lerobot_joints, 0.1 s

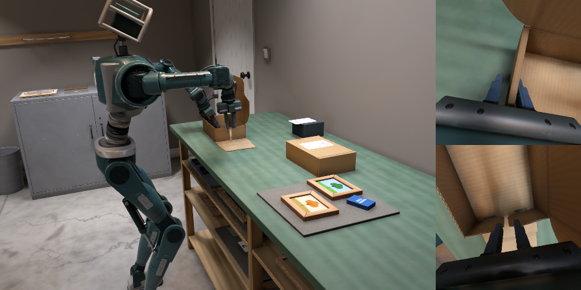R joints 93 22 -105 90 90 -75 -18, 485 -64 76, 6 0 -100, 100 -6 6, 23. L joints 88 42 -115 112 44 -65 83, 498 179 27, 52 6 -85, -5 -99 -10, 25. Torso joints 408. Base. Camera -167 -1751 560, 31 90 -30, 94 -34 -5
{"right_j1.pos": 92.5, "right_j2.pos": 21.7, "right_j3.pos": -104.5, "right_j4.pos": 89.6, "right_j5.pos": 89.6, "right_j6.pos": -75.1, "right_j7.pos": -18.3, "right_grip.pos": 21, "left_j1.pos": 88.0, "left_j2.pos": 41.8, "left_j3.pos": -114.7, "left_j4.pos": 111.7, "left_j5.pos": 43.9, "left_j6.pos": -64.6, "left_j7.pos": 83.0, "left_grip.pos": 23, "t1.pos": 408.0, "forward.pos": 0.0, "left.pos": 0.0, "turn_left.pos": 0.0}

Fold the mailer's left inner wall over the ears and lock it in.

{"right_j1.pos": 91.0, "right_j2.pos": 21.2, "right_j3.pos": -105.3, "right_j4.pos": 87.8, "right_j5.pos": 89.6, "right_j6.pos": -74.4, "right_j7.pos": -19.5, "right_grip.pos": 25, "left_j1.pos": 85.9, "left_j2.pos": 39.6, "left_j3.pos": -115.8, "left_j4.pos": 109.0, "left_j5.pos": 42.2, "left_j6.pos": -66.0, "left_j7.pos": 84.0, "left_grip.pos": 22, "t1.pos": 406.4, "forward.pos": 0.0, "left.pos": 0.1, "turn_left.pos": 0.0}
